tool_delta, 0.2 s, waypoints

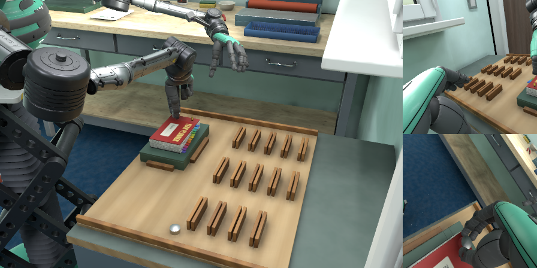R -73 494 941, 4 100 -3, -14 4 99, 16, tips 14 30 124, 24 60 125, 7 61 125, -10 41 61, -21 40 55. L 64 443 1108, -11 78 -62, -59 45 67, 96, tips 15 12 123, 21 -106 124, 4 -106 125, -13 -107 122, -28 -104 102. Base. Camera 580, 0 52 86, 100 0 0

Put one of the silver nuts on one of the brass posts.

R501501500501501546485t501506499i500499500m500496498r500500499l500501500 B500500500
